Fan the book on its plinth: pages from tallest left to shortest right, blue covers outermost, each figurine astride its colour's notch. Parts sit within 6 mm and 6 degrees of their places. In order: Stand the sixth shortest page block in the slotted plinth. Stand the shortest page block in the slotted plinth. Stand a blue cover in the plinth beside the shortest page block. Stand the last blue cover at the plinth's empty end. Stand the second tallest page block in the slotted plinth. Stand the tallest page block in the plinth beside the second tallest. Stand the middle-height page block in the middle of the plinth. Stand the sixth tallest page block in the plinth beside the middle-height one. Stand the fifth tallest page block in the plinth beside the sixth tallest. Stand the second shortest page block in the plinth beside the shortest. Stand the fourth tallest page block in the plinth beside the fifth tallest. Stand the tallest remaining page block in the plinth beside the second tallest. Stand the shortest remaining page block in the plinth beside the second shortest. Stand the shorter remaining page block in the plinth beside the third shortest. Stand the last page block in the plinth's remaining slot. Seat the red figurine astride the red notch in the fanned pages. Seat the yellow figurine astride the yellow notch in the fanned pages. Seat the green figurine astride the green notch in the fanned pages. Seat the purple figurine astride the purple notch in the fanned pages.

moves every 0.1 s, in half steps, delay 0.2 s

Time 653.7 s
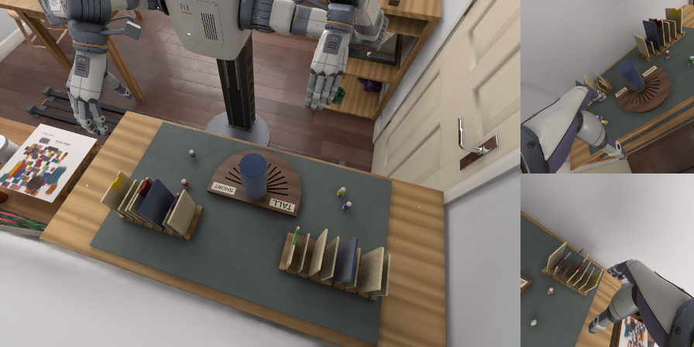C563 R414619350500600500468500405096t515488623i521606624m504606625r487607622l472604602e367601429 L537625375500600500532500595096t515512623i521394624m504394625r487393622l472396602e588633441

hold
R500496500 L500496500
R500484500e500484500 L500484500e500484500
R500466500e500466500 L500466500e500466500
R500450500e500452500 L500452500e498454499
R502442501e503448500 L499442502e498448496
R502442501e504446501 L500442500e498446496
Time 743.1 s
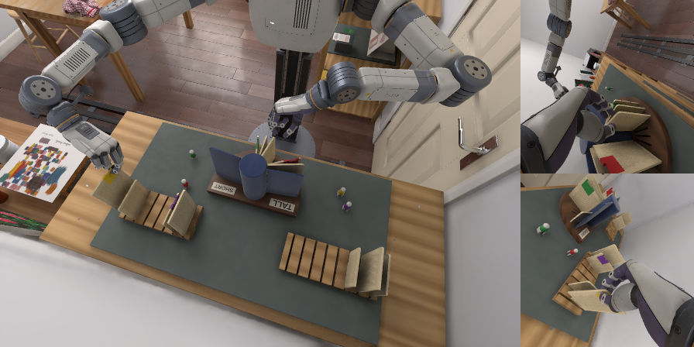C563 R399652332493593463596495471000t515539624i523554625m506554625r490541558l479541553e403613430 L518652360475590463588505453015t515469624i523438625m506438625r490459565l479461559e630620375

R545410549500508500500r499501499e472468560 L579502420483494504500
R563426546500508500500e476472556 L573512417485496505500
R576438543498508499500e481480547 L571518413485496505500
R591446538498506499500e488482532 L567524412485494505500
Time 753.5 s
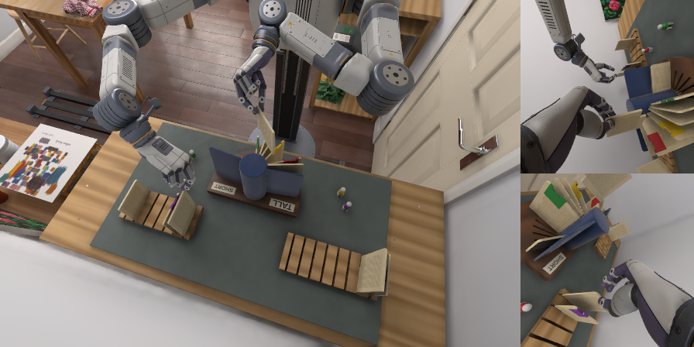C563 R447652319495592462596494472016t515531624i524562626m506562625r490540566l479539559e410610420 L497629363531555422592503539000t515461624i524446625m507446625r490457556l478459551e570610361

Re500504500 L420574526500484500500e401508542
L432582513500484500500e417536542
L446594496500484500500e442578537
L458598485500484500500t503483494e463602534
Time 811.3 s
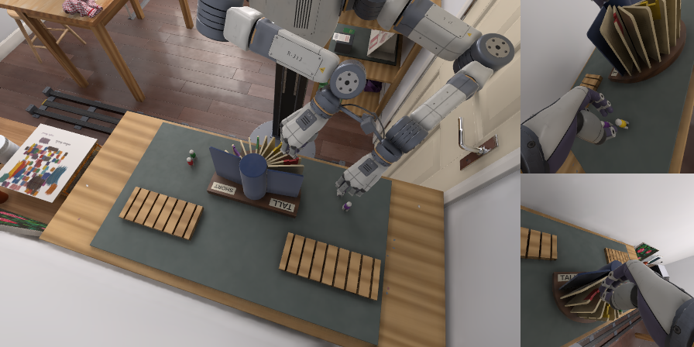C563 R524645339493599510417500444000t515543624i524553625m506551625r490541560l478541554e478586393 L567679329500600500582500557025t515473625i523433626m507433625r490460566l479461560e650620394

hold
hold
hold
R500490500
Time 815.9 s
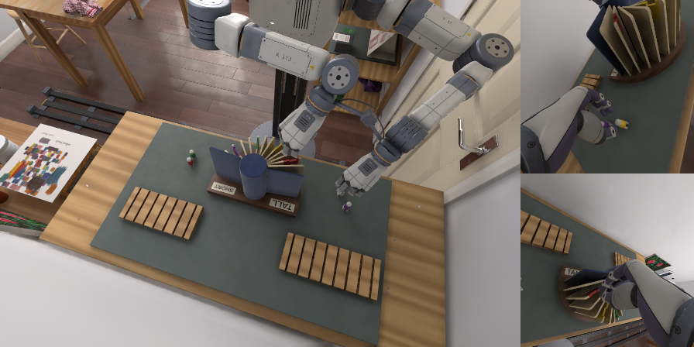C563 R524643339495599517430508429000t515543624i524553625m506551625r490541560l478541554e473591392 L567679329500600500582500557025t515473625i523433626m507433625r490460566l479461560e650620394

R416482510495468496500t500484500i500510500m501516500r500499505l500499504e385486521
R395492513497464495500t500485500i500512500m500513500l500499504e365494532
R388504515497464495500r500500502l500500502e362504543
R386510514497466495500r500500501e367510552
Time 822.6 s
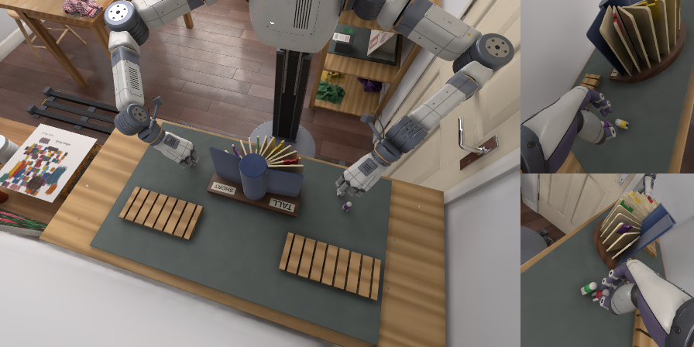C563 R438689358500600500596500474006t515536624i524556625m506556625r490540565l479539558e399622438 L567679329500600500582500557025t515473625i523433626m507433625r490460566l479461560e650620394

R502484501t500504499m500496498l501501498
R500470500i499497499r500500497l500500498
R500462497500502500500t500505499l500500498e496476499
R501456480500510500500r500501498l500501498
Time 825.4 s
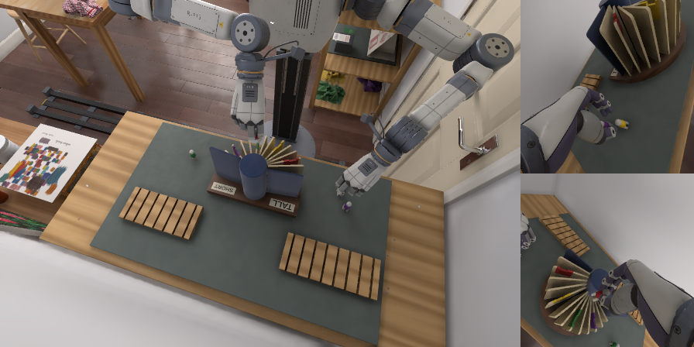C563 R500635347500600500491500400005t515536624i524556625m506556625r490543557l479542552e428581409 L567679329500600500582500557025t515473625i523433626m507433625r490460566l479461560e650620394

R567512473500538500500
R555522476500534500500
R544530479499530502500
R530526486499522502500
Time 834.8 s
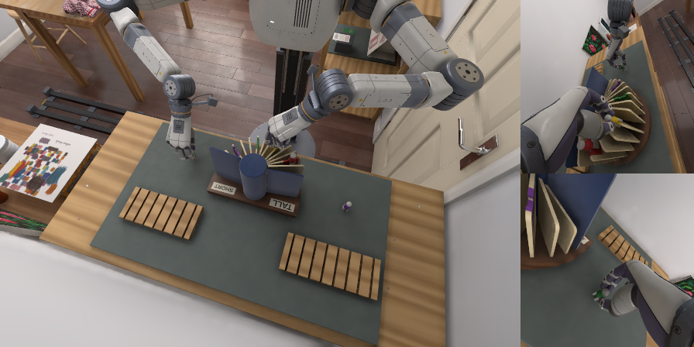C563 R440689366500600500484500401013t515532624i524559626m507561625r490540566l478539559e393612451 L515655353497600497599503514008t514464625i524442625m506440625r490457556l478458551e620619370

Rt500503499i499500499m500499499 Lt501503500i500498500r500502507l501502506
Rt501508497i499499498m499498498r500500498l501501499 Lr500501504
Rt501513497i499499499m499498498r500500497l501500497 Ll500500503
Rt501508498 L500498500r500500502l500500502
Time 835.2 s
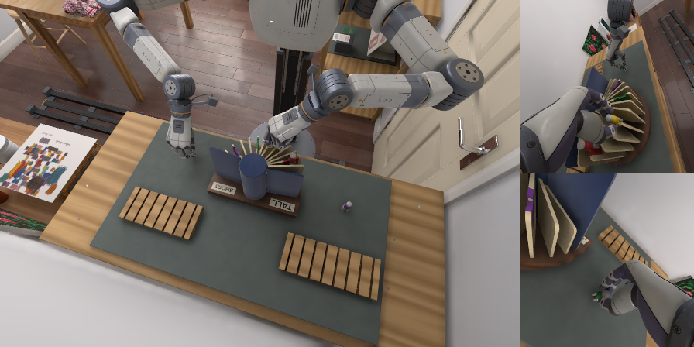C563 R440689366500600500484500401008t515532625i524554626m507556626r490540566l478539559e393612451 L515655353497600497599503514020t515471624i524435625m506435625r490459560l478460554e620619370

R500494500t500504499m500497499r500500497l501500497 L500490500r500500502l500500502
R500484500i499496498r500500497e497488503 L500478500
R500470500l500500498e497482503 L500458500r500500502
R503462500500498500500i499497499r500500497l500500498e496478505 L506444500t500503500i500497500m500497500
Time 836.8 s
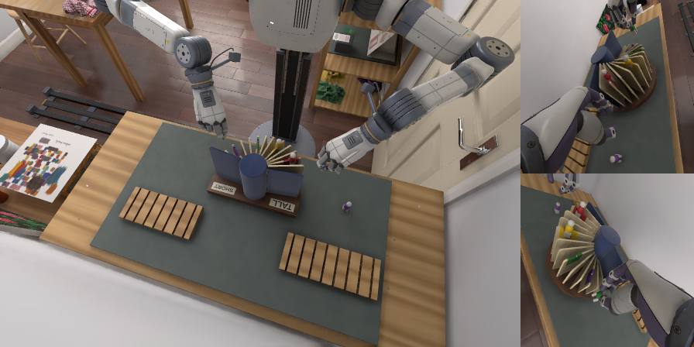C563 R473655365500600500534500406006t514535624i523555625m506557625r490541558l478541552e399596438 L553658335499600499595501531026t515474624i524433625m506433625r490460565l479460559e644617387

R581484482500466500500e541486443 L555566442500490497500
R567508486501470498500e537502450 L543560455500490500500
R546520489501478498500 L529546469500492500500
R526524494498486499500 L517534480
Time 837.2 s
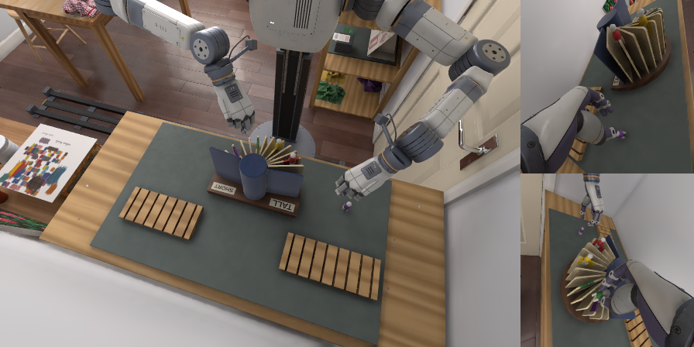C563 R491647361499600500556500417006t514535624i523555625m506557625r490542557l478541552e407591426 L566672322500600500592500538026t515474624i524433625m506433625r490460565l479460559e644620388

R513516498 L506516492
L501506498
L500498500
hold
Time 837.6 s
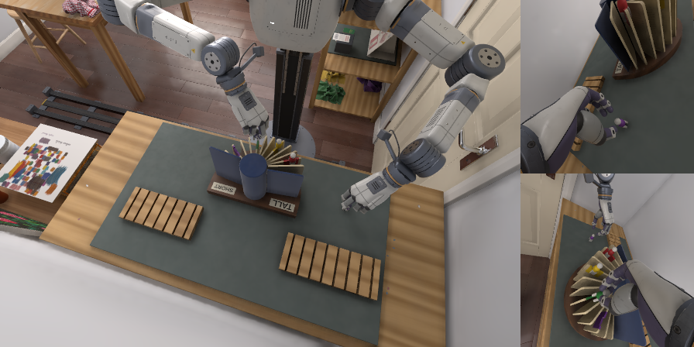C563 R498651360500600500565500424006t514535624i523555625m506557625r490542557l478541552e411593420 L570679317500600500591500541026t515474624i524433625m506433625r490460565l479460559e644623388

hold
L500500500500498500500
hold
hold
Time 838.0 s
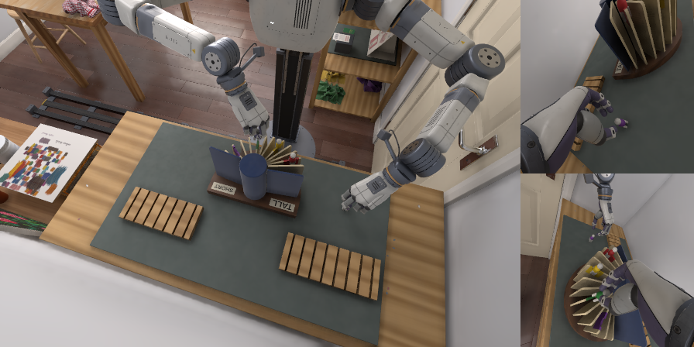C563 R498651360500600499565500424006t514535624i523555625m506557625r490542557l478541552e411593420 L570679317500600500591500541026t515474624i524433625m506433625r490460565l479460559e644623388

hold
R500510500505502497500
R503520500510506495500
R503524500508504496500
R502520501
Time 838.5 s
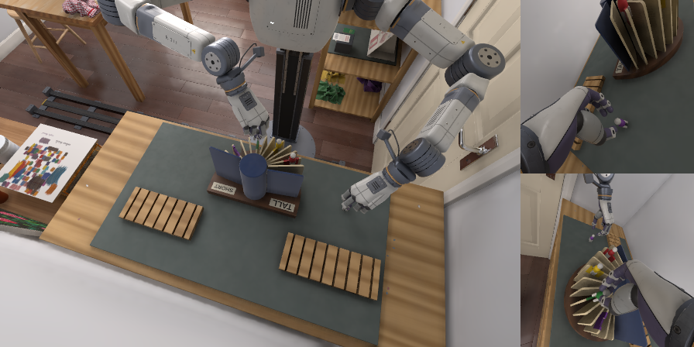C563 R498652360501600500565500424006t514535624i523555625m506557625r490542557l478541552e411594420 L570679317500600500591500542026t515474624i524433625m506433625r490460565l479460559e644623388

R500518500
R500516500
R500512500
hold
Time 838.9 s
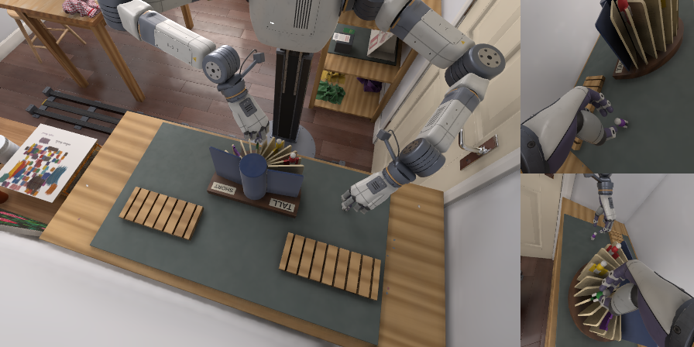C563 R498656360502600504564502423006t514535624i523555625m506557625r490542557l478541552e411596419 L570679317500600500591500542026t515474624i524433625m506433625r490460565l479460559e644623388

hold
hold
R500506500
R500512500 L500504500
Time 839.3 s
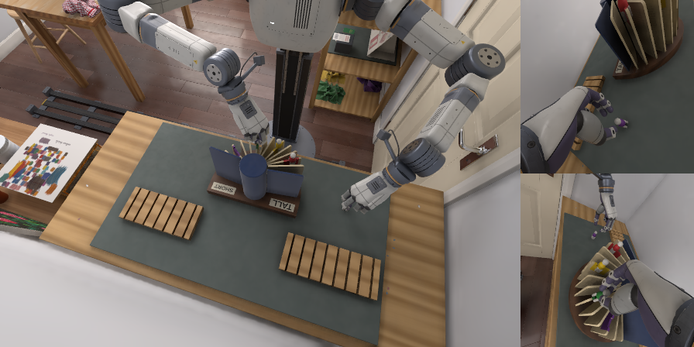C563 R498658360502600504563502423006t514535624i523555625m506557625r490542557l478541552e411597419 L570679317500600500591500542026t515474624i524433625m506433625r490460565l479460559e644623388

R500512497 L498524499500504500500
R498506496 L498546499500506500500
R498504499492500501500 L498550499e491512495
R502506504485500503500 L500538500500502500500
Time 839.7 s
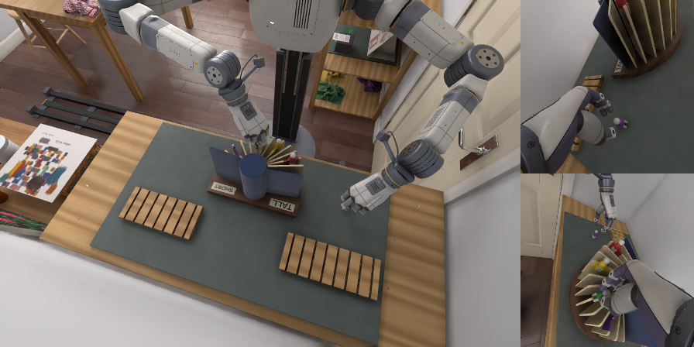C563 R498659360502600504563502423006t514535624i523555625m506557625r490542557l478541552e411598419 L570682317500600500591500541026t515474624i524433625m506433625r490460565l479460559e644623388

R502506507486500501500i500498499m500496498 L499520502
hold
hold
Rt500503499m500497498 Lt500494500i500504500m500504500
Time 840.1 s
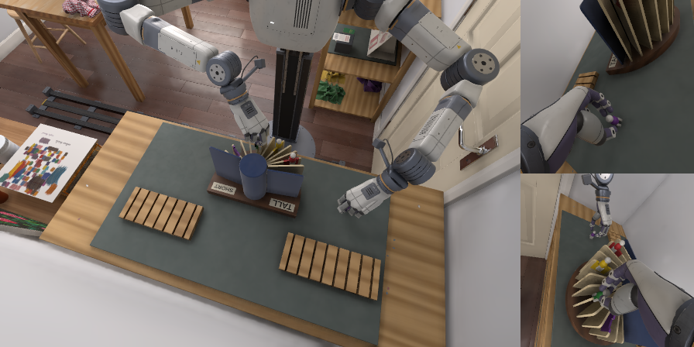C563 R498660360501600496563496423006t514535624i524555625m506557625r490542557l478541552e410599420 L570689317500600500592500539026t515474624i524433625m506433625r490460565l479460559e642625387

Rt500501500i500499500m500499500
Rt500499500i500501500m500501500 Lt500494500i500504500m500504500
Rt500497500i500504500m500503500 Lt500495500i500505500m500504500
Rt500495500i500506500m500505500 Lt500496500m500504500
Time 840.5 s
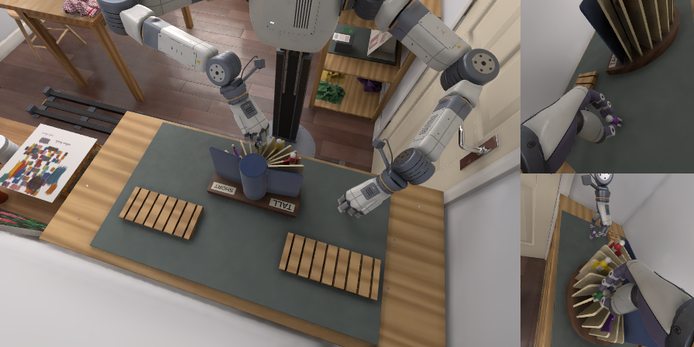C563 R498661360501600496563496423006t514534624i524555625m506557625r490542557l478541552e410599420 L570689317500600500592500539018t515469624i524436625m506436625r490460565l479460559e642625387

Rt500494500i500509500m500506500r500499504l500499503 Lt500496500i500505500m500504500
Rt501497500 Lt500495500i500505500m500504500
Lt500500499i500501500m500504500
Rr500500502l500500502 Lt500500499m500502500
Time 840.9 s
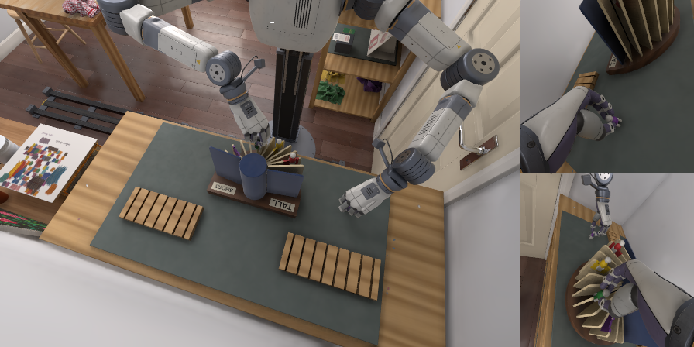C563 R498660360501600496563496423018t514529624i524562625m506563625r490541559l478540553e410599420 L570689317500600500592500539009t515465625i524441626m506440625r490460565l479460559e642625387

Rr500500502 Lt501494498i499503499m500501499
Rr500500502l500500502 Lt501489497i499505498m500501498r500500498l500500498
Rr500500502 Lt501491498m500501499r500500497
R500498500r500500502l501500502 Li499504499m500502499l501500497
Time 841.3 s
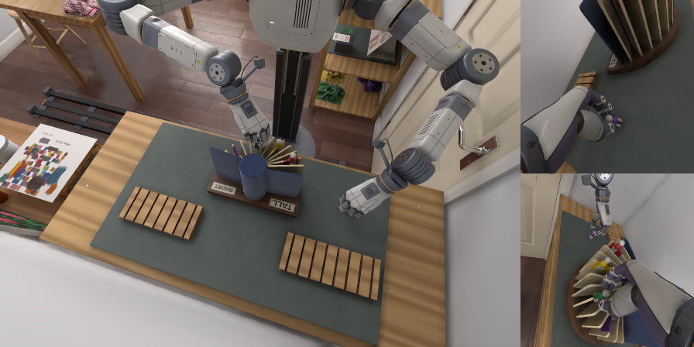C563 R498660360501600496563496423020t515529624i524565625m506564625r490541562l478540556e410599420 L570689317500600500592500539007t515464624i524442626m506442625r490460565l479460559e642625387

R500490500r500500502 L500492500t501495499m500503499r500500497
R500478500r500500502 L500484500r500500497l501499498
R500458500l500500501 L500472500l500500498
R497444500499498502500t500502500i500498500m500498500r500499501l500499501e498464509 L499462502t501494498r500500497l500500498
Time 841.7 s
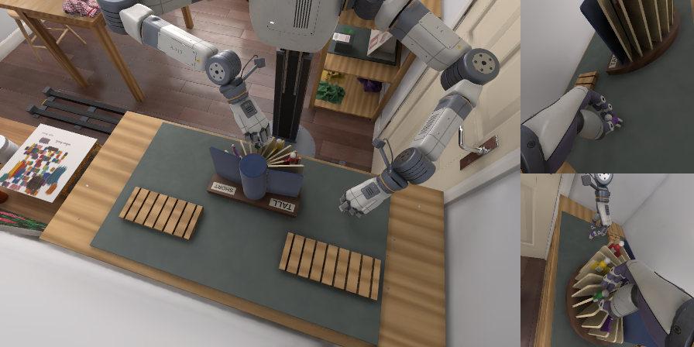C563 R498660360501600496563496423020t515529624i524565625m506564625r490541564l478540558e410599420 L570688317500600500592500539005t515462624i524442626m506441625r490460562l479460556e642625387

R483446501493490505500t500504500i500499500m500499500 L489448509500494500500
R465456501488484508500t500502500i500498500m500499500 L475438523500488500500t501493498r500499498l500499498
R443466502482478509500t500503500m500499500 L459428539500482500500i499505498m500503499
R431470501478474510500t500499500i500501500m500501500 L446422548500480500500r499499499l500499498
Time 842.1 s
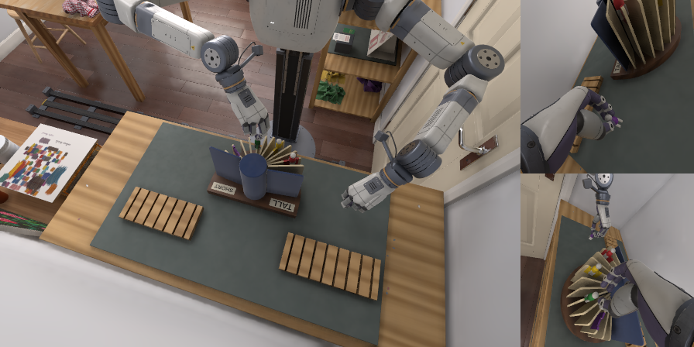C563 R496649360499600493567495426017t515531624i524563625m506563625r490540566l478539559e410593422 L568679318500600500591500542005t515462624i524442626m506442625r491460559l479460554e643623387

R421474501478472510500t500503499i500499500m500498499 L438418555500480500500t501492497m500504498r499499499
R416478500480472512500t500499500m500500501 L435420558500480500500t501491497i499505498r499499498
R412484499480474512500i500499500e463510571 L435426558502480501500l500499499e489474482
R412486499478472513500m500500501 L431428557502480501500r500499499e478478473
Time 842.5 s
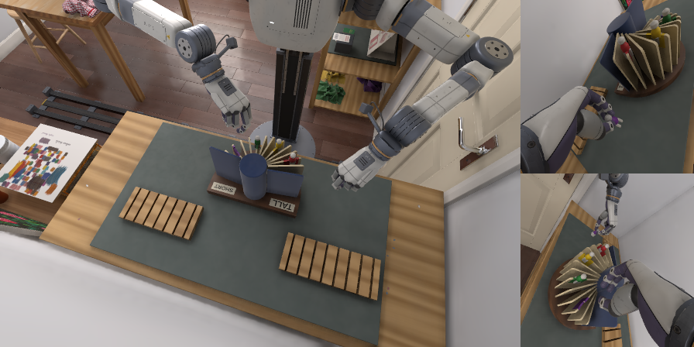C563 R482643360495597478579490440015t515533624i524563625m506562625r490540566l478539559e402593433 L558664328500600500585500553005t515462624i523442625m506442625r490459557l478459552e645618388

R409484499478472513500 L428430557502480501500e463482463
R409484499478472513500 L424432556500480500500e454484456
R406486499477474512500 L418438554500480500500e437480447
R406488499477472512500 L412444548502478501500e424480441
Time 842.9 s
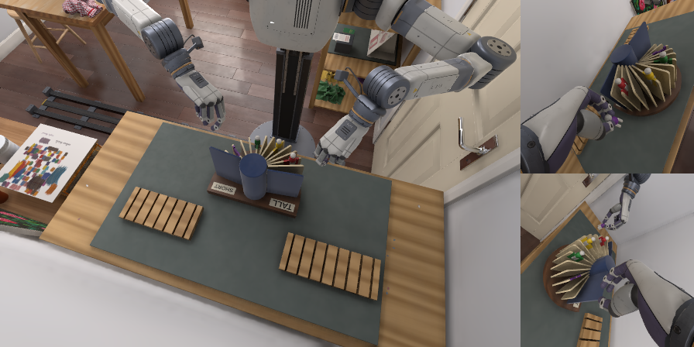C563 R464640359493593463590490457015t515532624i524562625m506562626r490540566l478539559e395595447 L544649340500600500576501565005t515462624i523442625m506442625r490458556l478458551e641614383

R406486499478472513500 L403452543502478501500e407478437
R406488499478472513500 L400464538500478500500e390478438
R406484496478472513500 L392478534500478500500e380480443
R408488498480474512500 L389496532500478500500e374486454
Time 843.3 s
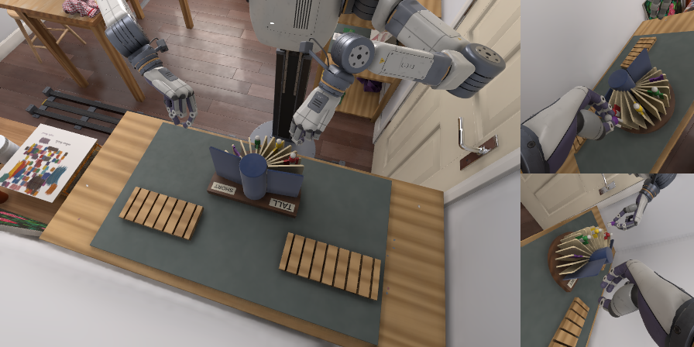C563 R445636358494585448597492476015t515532624i524562625m506562626r490540566l478539559e391601459 L525638349499600500566501575005t515462624i523442625m506442625r490458556l478458551e626610372

R418488498481476510500 L389512529500478500500e368492464
R430490499482480509500 L391526526500478500500
R449494499488484508500 L397546520500478500500
R466496500492490506500 L407558513502478501500
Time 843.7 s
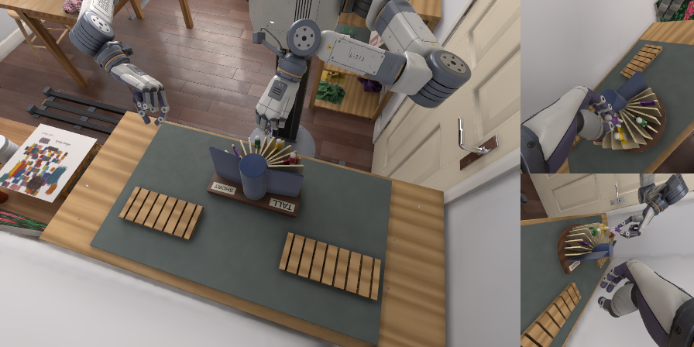C563 R428633357499576436600497494015t515532624i524562625m506562626r490540566l478539559e390603465 L503638355500600499553501585005t515462624i523442625m506442625r490458556l478458551e601607362

R483496499495494503500 L425568505499480502500
L445568500499484502500
L466554497499490502500e462520505
L480538496500494500500e476512503
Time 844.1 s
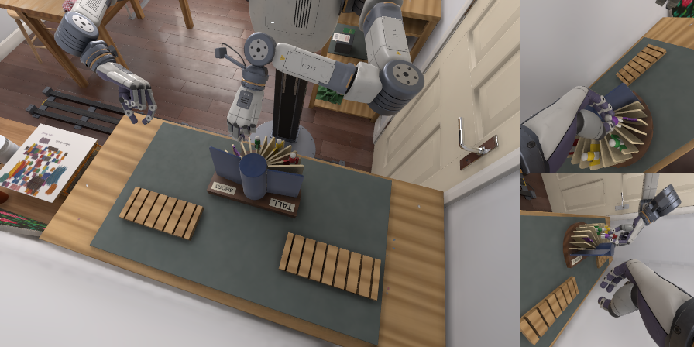C563 R422632357501573431600500501015t515532624i524562625m506562626r490540566l478539559e390604467 L486650357500600499541501591005t515462624i523442625m506442625r490458556l478458551e579611360

L491518495500496500500
L496506499
hold
hold
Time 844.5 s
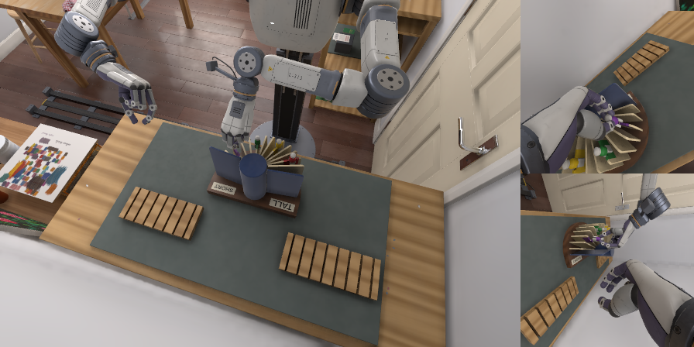C563 R422632357501573431600500501015t515532624i524562625m506562626r490540566l478539559e390604466 L482657356500600500537500593005t515462624i523442625m506442625r490458556l478458551e573615361

hold
L500506500500490503500
L500510500503480505500
L499512502505474504500
L499512502506476502500t500492498r500499499
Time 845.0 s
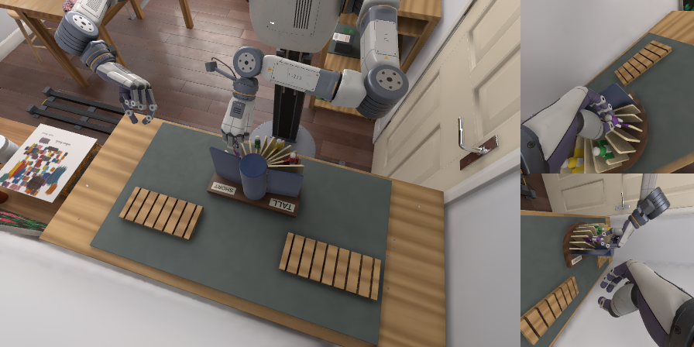C563 R422632357501573431600500501015t515532624i524562625m506562626r490540566l478539559e390604466 L482657357498600500533501595005t515462624i523442625m506442625r490458556l478458551e572615361

L499514502503484503500
L499516502
L502518501
L502518501
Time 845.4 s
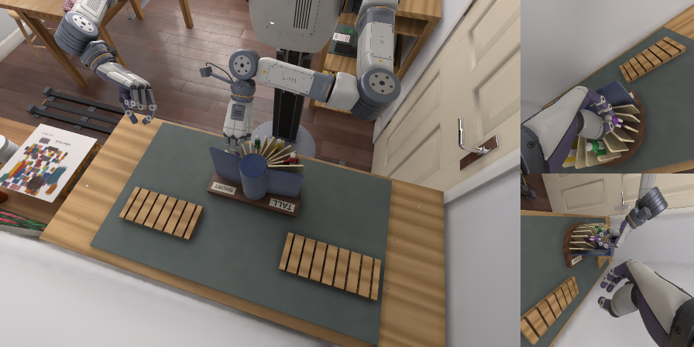C563 R422632357501573431600500501015t515532624i524562625m506562626r490540566l478539559e390604466 L481660357496600502520498598005t514462624i523442625m506442625r490457556l478458551e570618361

L501512498
hold
hold
hold
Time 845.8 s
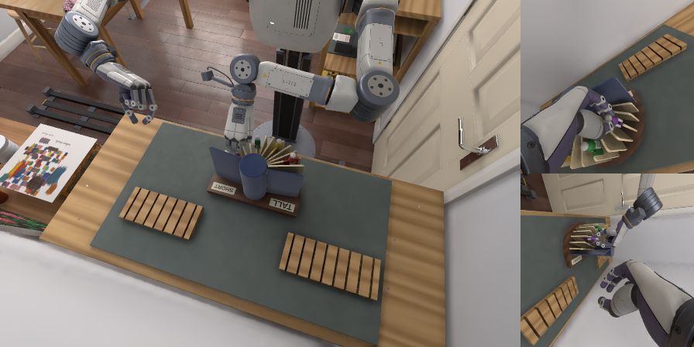C563 R422632357501573431600500501015t515532624i524562625m506562626r490540566l478539559e390604466 L481663357496600502519499598005t514462624i523442625m506442625r490457556l478458551e570620362

L500506500
L500512500
L501512498
L501506496498500499500
L500506500494500495500
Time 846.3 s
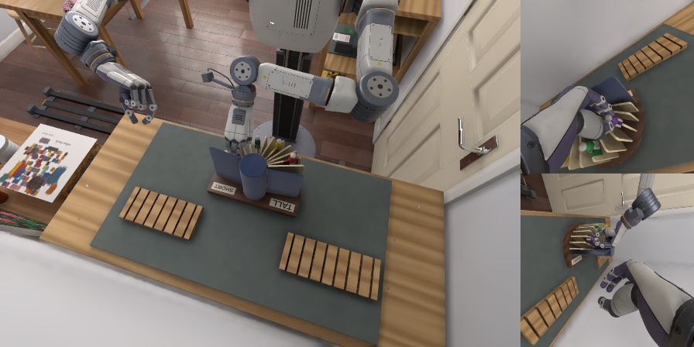C563 R422632357501573431600500501015t515532624i524562625m506562626r490540566l478539559e390604466 L481664357496600502519499598005t514462624i523442625m506442625r490457556l478458551e570621362

L496506505487500491500t501494498i500504499
L498506506t500498500i500501500m500501500
L499502502494500498500t500501500i500499500m500499500
Lt500503500i499497500m500497500
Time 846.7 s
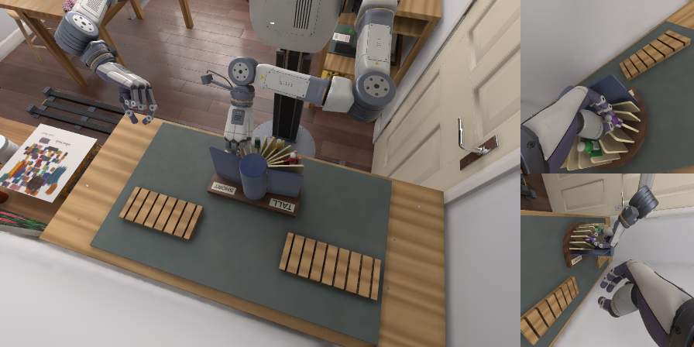C563 R422632357501573431600500501015t515532624i524562625m506562626r490540566l478539559e390604466 L481666357500600497519503598005t514462624i524442625m506442625r490457556l478458551e568621362

Lt500505500i500495500m500494500
L500500500t500508500i500493500m500493500r500502504l501502503
Lt501506500i500496500m500497500r500501504l500501503
Lt501503500r500502507l501502505
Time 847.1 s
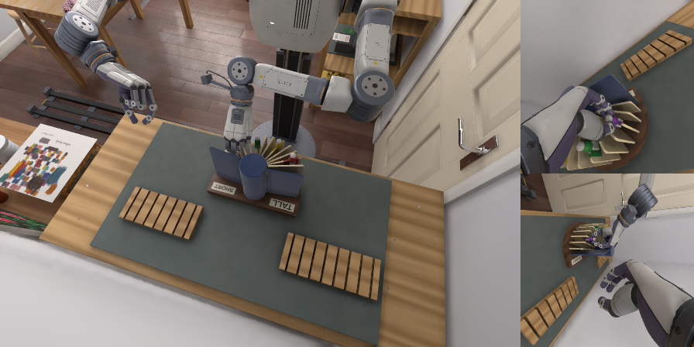C563 R422632357501573431600500501015t515532624i524562625m506562626r490540566l478539559e390604466 L482666357500600495519504598013t514466624i524438625m506437625r490457556l478458551e567621362

L500498500l500501503
L500490500r500500504
L500478500r500500502l500500502e500482497
L500458500r500500502e498470496
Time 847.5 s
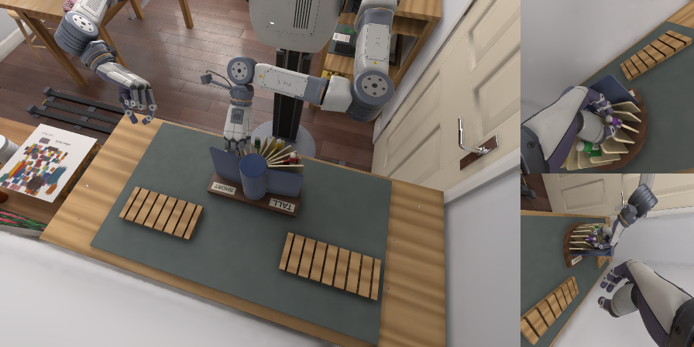C563 R422632357501573431600500501015t515532624i524562625m506562626r490540566l478539559e390604466 L481666357500600496519504598020t515471624i523435625m506435625r490459563l478460556e567621362

L502442501500502500500t500506500i500494500m500494501
L515444504495512496500t500508500i500492500m500492501r500500502l500500502
L530456507491522495500
L544462503487530494500i500497500
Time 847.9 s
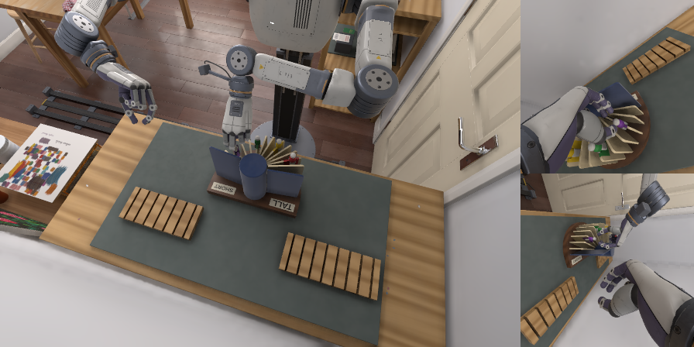C563 R422632357501573431600500501015t515532624i524562625m506562626r490540566l478539559e390604466 L482657357500600495520505598025t515473624i523433625m506433625r490459565l478460558e567616362

L551466496487534494500l501501501
L556470487485536493500
L558476481485536493500
L559480477485536493500e594478504
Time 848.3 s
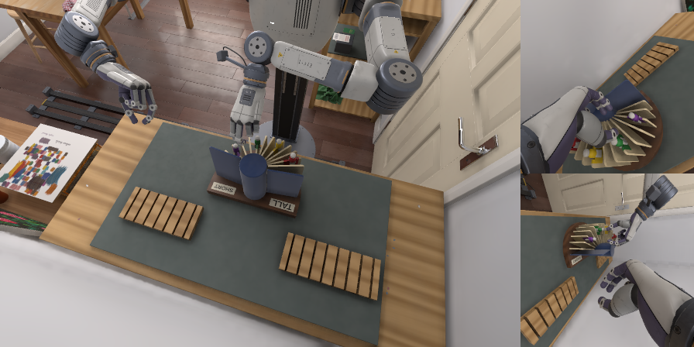C563 R422632357501573431600500501015t515532624i524562625m506562626r490540566l478539559e390604466 L491649357502599486541512590035t515478624i523428625m506428626r490459566l479461560e577610360

L562482474485536493500e599480510
L563486469485536493500e601484517
L564486468485536493500
L563488467485536493500
